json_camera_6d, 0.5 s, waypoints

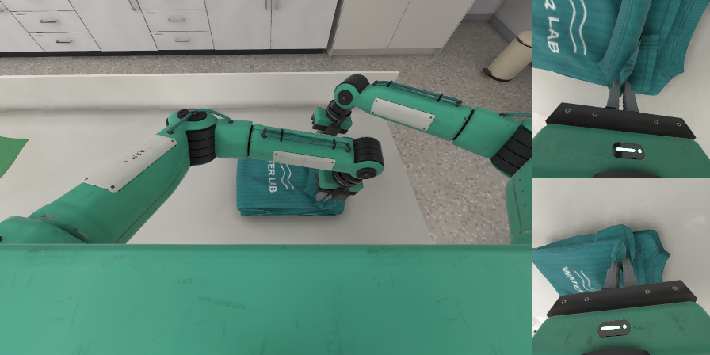R 177 -126 762, -23 48 85, 97 11 21, 8. L 166 58 661, -24 48 84, 97 11 21, 7. Base. Head 0 60. Camera 1491, 0 -50 -87
{"right": {"position": [0.177, -0.126, 0.762], "rotation": [-0.007, -0.870, 0.493, 0.973, 0.108, 0.205], "gripper": 0.008}, "left": {"position": [0.166, 0.058, 0.661], "rotation": [-0.005, -0.869, 0.495, 0.972, 0.112, 0.207], "gripper": 0.007}, "base": [0.000, 0.000, 0.000], "head": [0.001, 1.049]}

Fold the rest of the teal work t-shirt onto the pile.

{"right": {"position": [0.177, -0.126, 0.763], "rotation": [-0.007, -0.870, 0.493, 0.971, 0.112, 0.212], "gripper": 0.007}, "left": {"position": [0.166, 0.061, 0.662], "rotation": [-0.005, -0.868, 0.496, 0.970, 0.116, 0.214], "gripper": 0.007}, "base": [0.000, 0.000, 0.000], "head": [0.001, 1.046]}
